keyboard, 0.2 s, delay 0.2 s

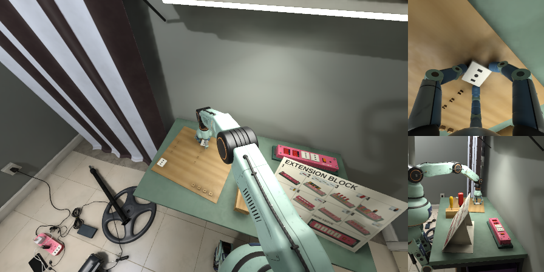R 2 779 543, 0 100 0, 97 0 -26, 50, tips 0 -28 147, 31 18 147, -31 18 147. Base. Camera 803, 0 79 61, 100 0 0

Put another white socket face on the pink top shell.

> x19 thumb 0 3 -1 index -5 -2 -2 middle 4 -3 -2
